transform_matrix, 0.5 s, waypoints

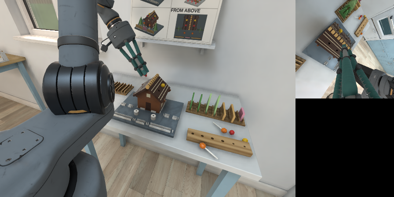R 551 5 1017, -2 -58 -82, 3 -82 58, 17. Base. Camera 48 -207 1248, 77 29 -56, 36 -93 1
matrix: 0.999 0.034 -0.022 0.551 0.015 -0.817 -0.577 0.005 -0.037 0.576 -0.816 1.017; gripper: 0.017
base: 0.000 0.000 0.000

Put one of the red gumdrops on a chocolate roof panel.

matrix: 0.997 0.082 -0.008 0.550 0.058 -0.763 -0.644 0.031 -0.059 0.641 -0.765 0.967; gripper: 0.013
